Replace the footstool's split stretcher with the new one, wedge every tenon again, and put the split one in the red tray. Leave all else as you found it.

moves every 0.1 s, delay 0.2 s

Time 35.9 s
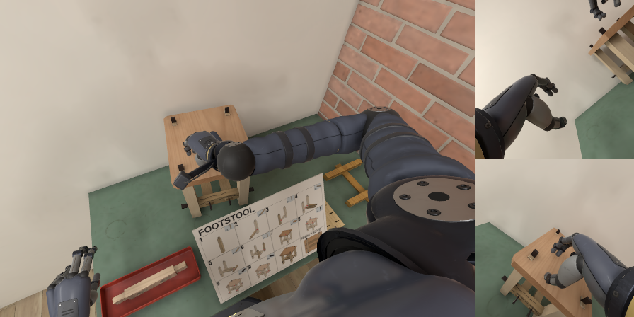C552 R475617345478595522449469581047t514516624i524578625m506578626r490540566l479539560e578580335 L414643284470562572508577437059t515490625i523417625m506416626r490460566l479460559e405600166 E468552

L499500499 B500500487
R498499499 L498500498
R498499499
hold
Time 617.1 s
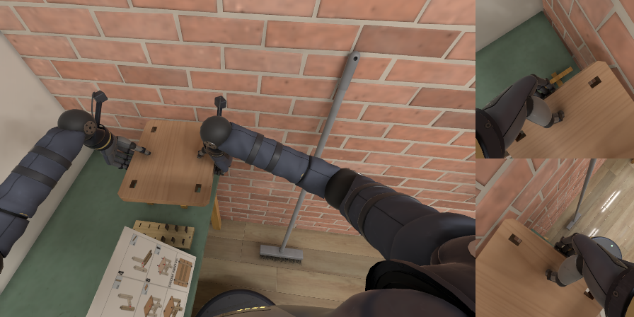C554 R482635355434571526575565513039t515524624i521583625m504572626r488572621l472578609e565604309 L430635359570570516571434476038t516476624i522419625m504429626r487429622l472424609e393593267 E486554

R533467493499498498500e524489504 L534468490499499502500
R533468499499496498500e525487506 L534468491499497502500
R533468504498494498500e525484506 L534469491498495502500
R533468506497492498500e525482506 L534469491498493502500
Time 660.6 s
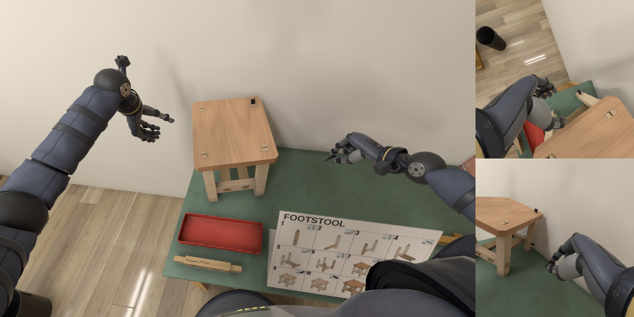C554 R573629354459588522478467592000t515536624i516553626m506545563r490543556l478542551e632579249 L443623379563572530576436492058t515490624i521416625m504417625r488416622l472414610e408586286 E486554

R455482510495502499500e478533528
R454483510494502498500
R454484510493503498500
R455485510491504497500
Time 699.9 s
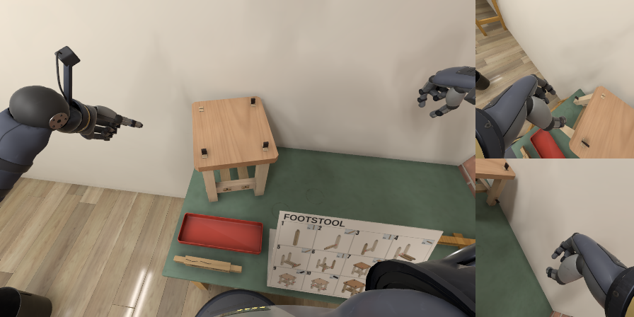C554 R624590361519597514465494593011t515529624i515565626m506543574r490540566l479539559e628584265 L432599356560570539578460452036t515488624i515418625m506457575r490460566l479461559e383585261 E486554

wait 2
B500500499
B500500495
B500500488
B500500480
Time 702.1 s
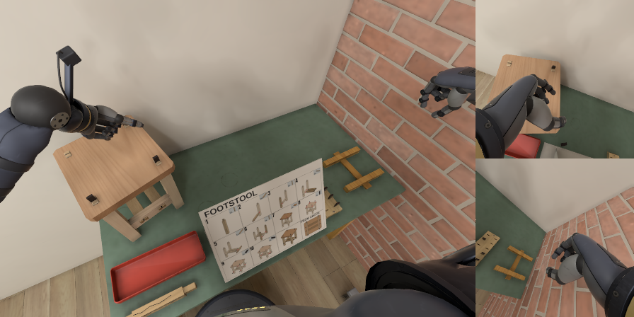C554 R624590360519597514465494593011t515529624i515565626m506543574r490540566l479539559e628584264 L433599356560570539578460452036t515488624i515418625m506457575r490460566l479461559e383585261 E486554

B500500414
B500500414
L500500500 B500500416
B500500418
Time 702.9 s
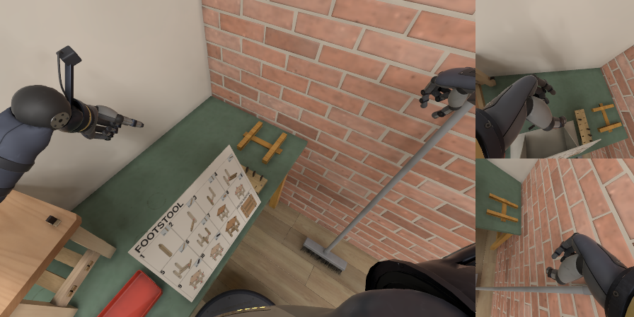C554 R624590360519597514465494593011t515529624i515565626m506543574r490540566l479539559e628584264 L433599356560570539578460452036t515488624i515418625m506457575r490460566l479461559e383585261 E486554

B500500435
B500500440
B500500445
B500500451
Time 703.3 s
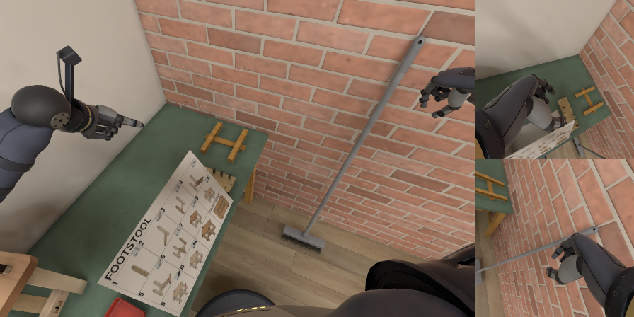C554 R624590360519597514465494593011t515529624i515565626m506543574r490540566l479539559e628584264 L433599356560570539578460452036t515488624i515418625m506457575r490460566l479461559e383585262 E486554

R499500500 L499500499 B500500456
B500500463
B500500469
R499499500 L498500500 B500500476
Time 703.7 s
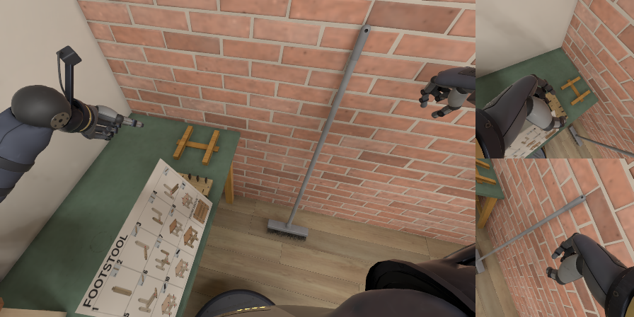C554 R624590360519597514465494593011t515529624i515565626m506543574r490540566l479539559e628584264 L433599356560570539578460452036t515488624i515418625m506457575r490460566l479461559e383585262 E486554

B500500483
R498500501 L498500499 B500500491
B498500496
B491500500
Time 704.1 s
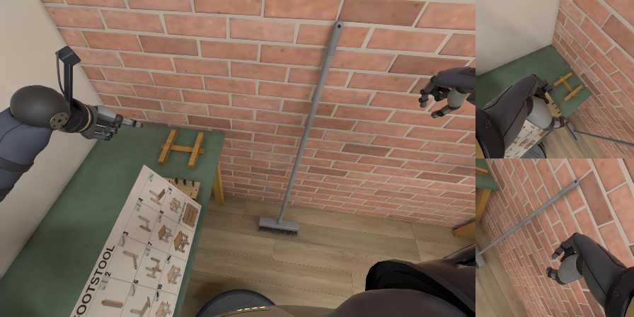C554 R624590361519597514465493593011t515529624i515565626m506543574r490540566l479539559e628584264 L432599356560570539578460452036t515488624i515418625m506457575r490460566l479461559e383585261 E486554

R500499499 B480500500
B468500500
B456500499
B447500500
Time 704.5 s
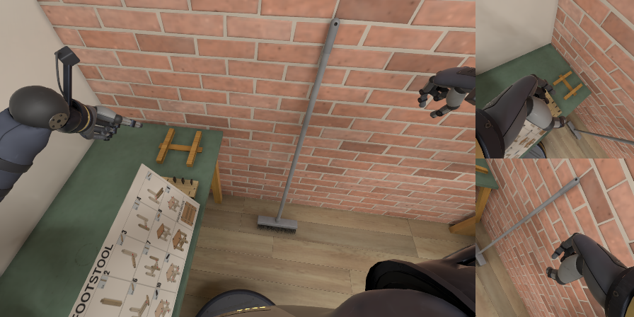C554 R624591360519597513465494593011t515529624i515565626m506543574r490540566l479539559e629584263 L432599355560570539578460452036t515488624i515418625m506457575r490460566l479461559e383585259 E486554

B440500500
B436500499
B434500499
B436500500
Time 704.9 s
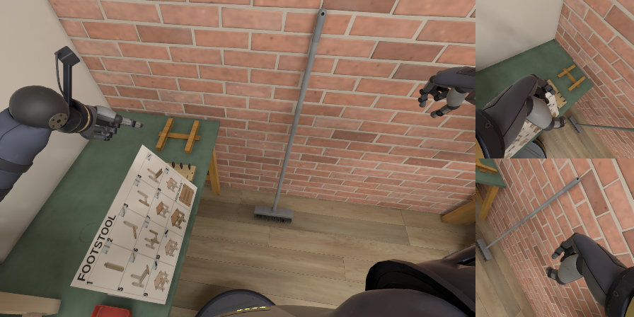C554 R624590361519597514465494593011t515529624i515565626m506543574r490540566l479539559e628584265 L432599356560570539578460452036t515488624i515418625m506457575r490460566l479461559e383585261 E486554

B440500500
B447500500
B455500500
B466500500
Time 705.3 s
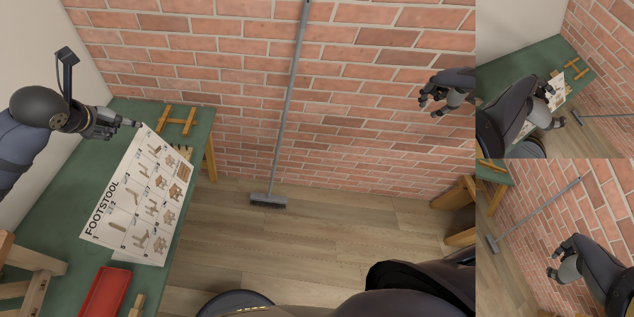C553 R624590361519597514465493593011t515529624i515565626m506543574r490540566l479539559e628584265 L432598356560570539578460452036t515488624i515418625m506457575r490460566l479461559e383585262 E486554

B478500499
B491500500
B499500505
B501500514
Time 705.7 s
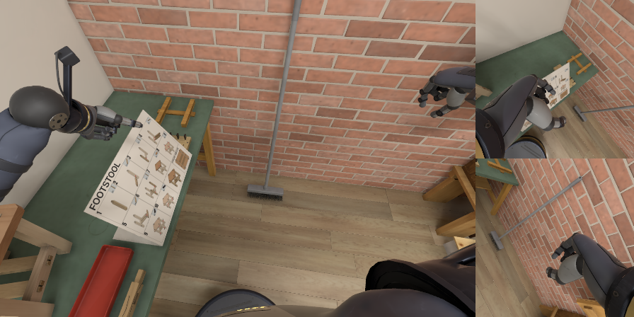C553 R624590361519597514465493593011t515529624i515565626m506543574r490540566l479539559e628584266 L432598356560570540578461452036t515488624i515418625m506457575r490460566l479461559e383585262 E486554

B501500525
R498499499 B500500535
L498498497 B500500544
R498498499 L498499498 B500500552
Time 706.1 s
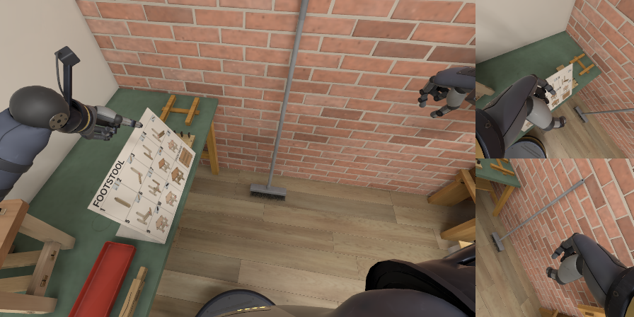C554 R624591361519597514465494593011t515529624i515565626m506543574r490540566l479539559e628584264 L432599356560570539578460452036t515488624i515418625m506457575r490460566l479461559e383585260 E486554

B500500559
B500500565
R499501501 B500500571
L499500498 B500500576
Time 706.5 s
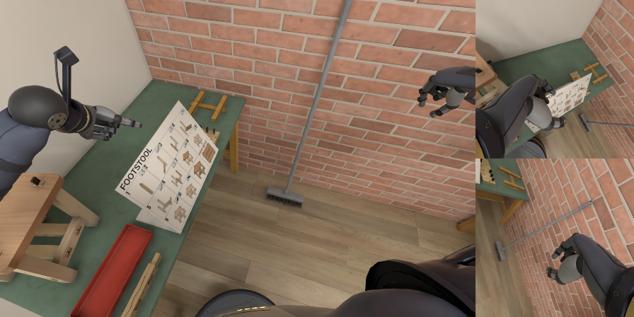C554 R623590361519597514465493593011t515529624i515565626m506543574r490540566l479539559e628584265 L432598356560570539578460452036t515488624i515418625m506457575r490460566l479461559e383585261 E486554

R499499499 B500500580
B500500581
B500500582
R500500500 B500500582
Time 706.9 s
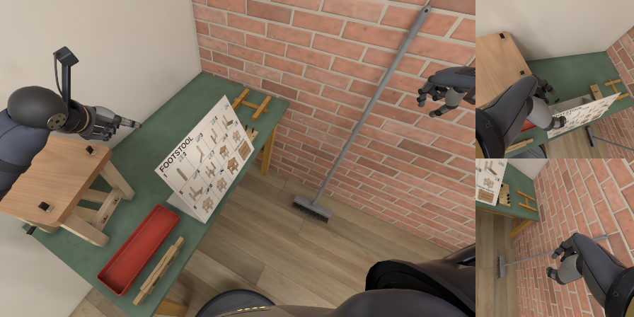C554 R623590361519597514465494593011t515529624i515565626m506543574r490540566l479539559e628584265 L432599355560570539578460452036t515488624i515418625m506457575r490460566l479461559e382585261 E486554

B500500581
B500500578
B500500573
B500500568
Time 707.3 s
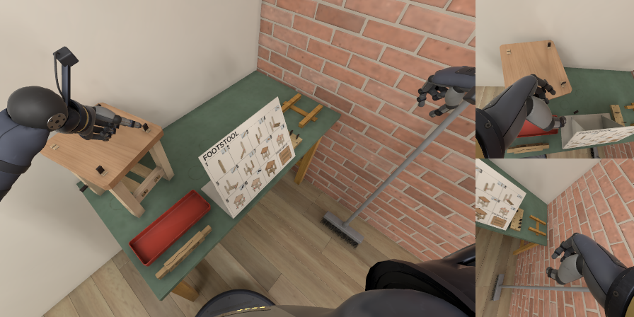C554 R623590361519597514465494593011t515529624i515565626m506543574r490540566l479539559e628584265 L432599355560570539578460452036t515488624i515418625m506457575r490460566l479461559e382585260 E486554

B500500562
B500500555
R501500499 B500500546
L501499500 B500500537
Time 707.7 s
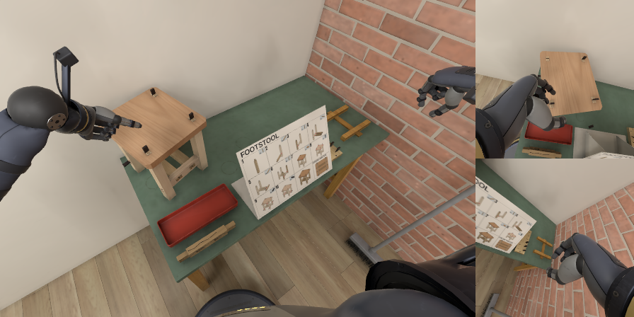C554 R623590361519597514465494593011t515529624i515565626m506543574r490540566l479539559e628584265 L432599355560570539578460452036t515488624i515418625m506457575r490460566l479461559e383585261 E486554

R501500499 B500500528
R502500499 L502500501 B500500519
B500500509
R502501499
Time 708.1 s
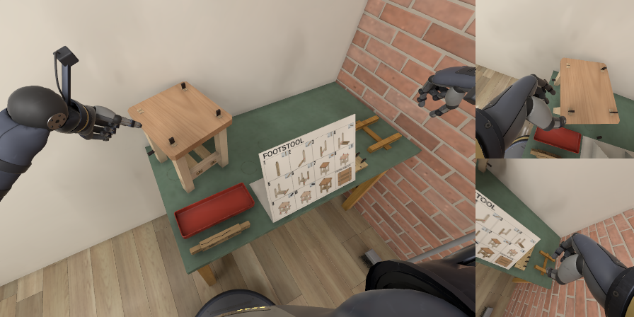C554 R623590361519597514465494593011t515529624i515565626m506543574r490540566l479539559e628584265 L432598356560570539578460452036t515488624i515418625m506457575r490460566l479461559e383585261 E486554

L501499500
hold
hold
R499499500
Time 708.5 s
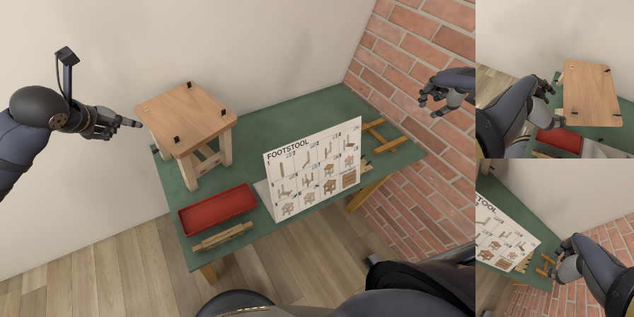C554 R624590361519597514465494593011t515529624i515565626m506543574r490540566l479539559e628584264 L432599356560570539578460452036t515488624i515418625m506457575r490460566l479461559e383585261 E486554

hold
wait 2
R500501500 L500501500
R500504500e500504500 L500504500e500504500
R500509500e500509500 L500509500e500509500
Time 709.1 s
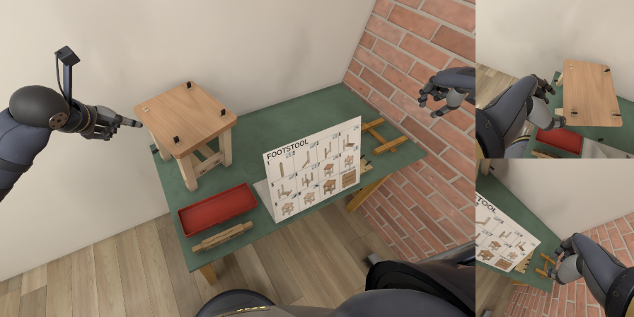C554 R624590361519597514465494593011t515529624i515565626m506543574r490540566l479539559e628584264 L432598356560570539578460452036t515488624i515418625m506457575r490460566l479461559e383585261 E486554

R500514500e500515500 L500514500e500515500
R500519500e500519500 L500518500e500519500
R500523500e500522499 L500523500e500522499
R500527500e499524498 L500527500e500524498
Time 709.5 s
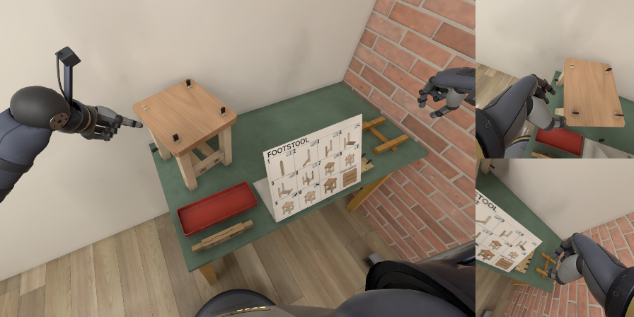C554 R624591361519597514465494593011t515529624i515565626m506543574r490540566l479539559e628584265 L432599356560570539578460452036t515488624i515418625m506457575r490460566l479461559e383585261 E486554

R500524500e499523499 L499525500e500523499
R500521499e500522500 L499521500e500521500
R500521500e500522500 L500521500e500521500
R499521500e500521500 L500521499e500521500
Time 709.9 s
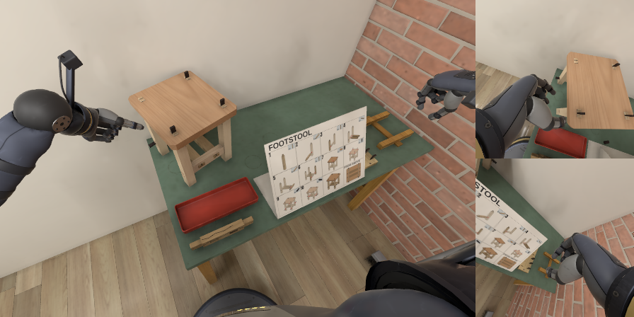C554 R624592361519597514465494593011t515529624i515565626m506543574r490540566l479539559e628585264 L432600356560570539578460452036t515488624i515418625m506457575r490460566l479461559e383586261 E486554

R500521500e500521500 L500521499e500521500
R500521500e500521500 L500521500e500521500
R500520500e500521500 L500520500e500521500
R500520500e500521500 L500520500e500521500
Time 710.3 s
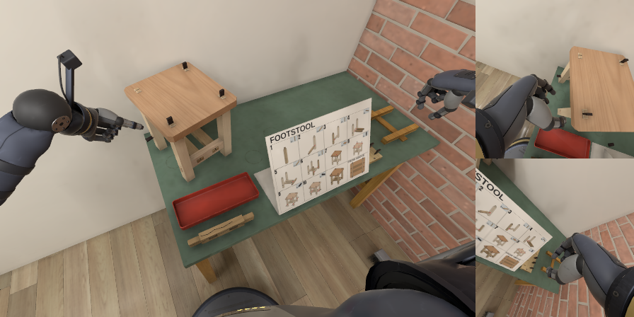C554 R624592361519597514465494593011t515529624i515565626m506543574r490540566l479539559e628585264 L432600356560570539578460452036t515488624i515418625m506457575r490460566l479461559e383585261 E486554

R500521500e500521500 L500521500e500521500
R500520499e500521500 L500520500e500521500
R500520499e500521500 L500520500e500520500
R500520500e500520500 L500520500e500520500
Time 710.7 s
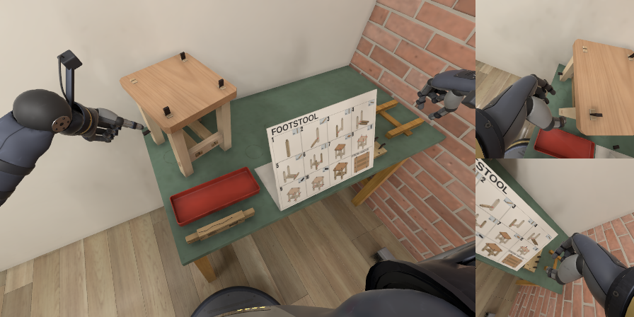C554 R624592361519597514465494593011t515529624i515565626m506543574r490540566l479539559e628585264 L432600356560570539578460452036t515488624i515418625m506457575r490460566l479461559e383586261 E486554

R500520500e500520500 L500520500e500520500
R500520500e500520500 L500520500e500520500
R500520500e500520500 L500520500e500520500
R500519500e500520500 L500519500e500520500
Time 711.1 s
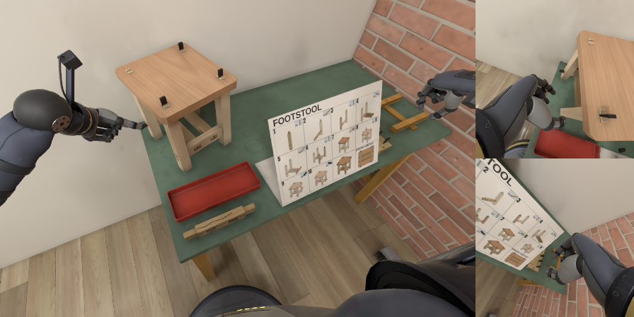C554 R624592361519597514465494593011t515529624i515565626m506543574r490540566l479539559e628585264 L432600356560570539578460452036t515488624i515418625m506457575r490460566l479461559e383586261 E486554

R500520500e500520500 L500519500e500520500
R499518500e501519500 L500518500e500519500
R500514500e502517502 L500514500e499518502
R500508500e502511502 L500509499e499512502
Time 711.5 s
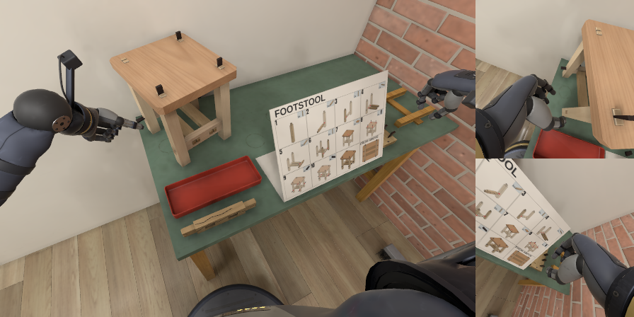C554 R624592361519597514465494593011t515529624i515565626m506543574r490540566l479539559e627585264 L432600356560570539578460452036t515488624i515418625m506457575r490460566l479461559e383586261 E486554

hold
hold
hold
hold
